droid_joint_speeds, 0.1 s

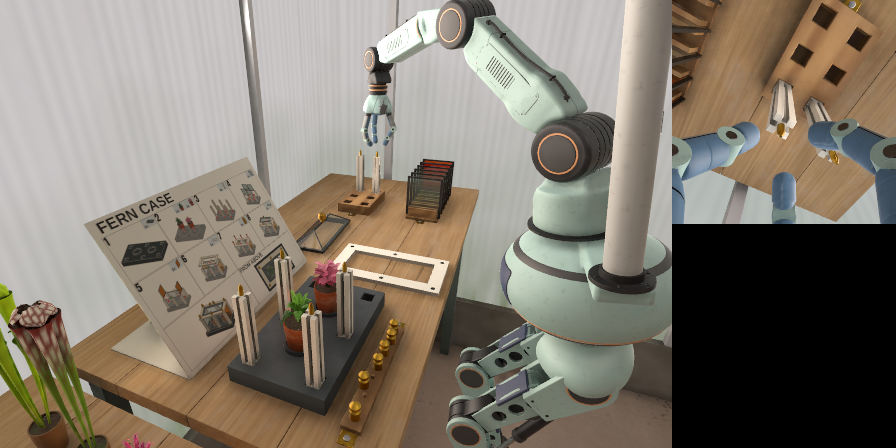R joints 36 39 64 6 71 -37, 491 -359 213, 0 1 -100, 100 -2 0, 39, tips 0 -28 146, 24 14 147, -24 14 147. Torso joints 250. Base. Camera 99 879 504, 37 -83 -42, -92 -40 -2

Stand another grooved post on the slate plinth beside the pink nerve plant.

[0.01, 0.11, -0.04, 0.01, -0.06, -0.02, 0.72, 0.000, 0.000, 0.000, 0.000, 0.000, 0.000, 0.000, 0.000, 0.000, 0.000, 0.000, 0.000, 0.00]
